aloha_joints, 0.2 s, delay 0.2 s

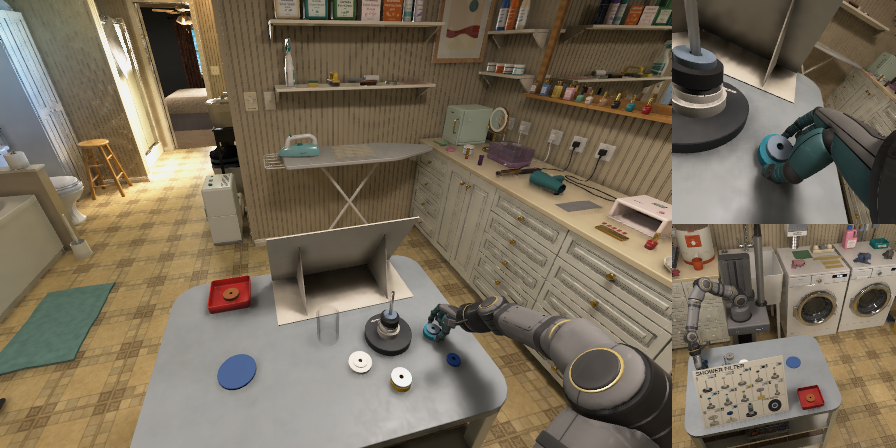R joints 77 48 45 97 10 23 -39, 500 -235 882, 7 34 -94, 98 -20 0, 26, tips 13 12 104, 13 66 106, 5 37 56. Torso joints 541. Base. Camera 27 138 1537, 84 -19 -51, -22 -98 0
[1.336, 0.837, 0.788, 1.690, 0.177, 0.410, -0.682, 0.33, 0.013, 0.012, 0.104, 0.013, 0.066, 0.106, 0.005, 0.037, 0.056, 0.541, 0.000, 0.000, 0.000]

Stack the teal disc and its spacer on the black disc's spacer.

[1.348, 0.710, 0.826, 1.677, 0.199, 0.528, -0.635, 0.15, 0.013, 0.018, 0.104, 0.013, 0.061, 0.105, 0.005, 0.037, 0.056, 0.541, 0.000, 0.000, 0.000]
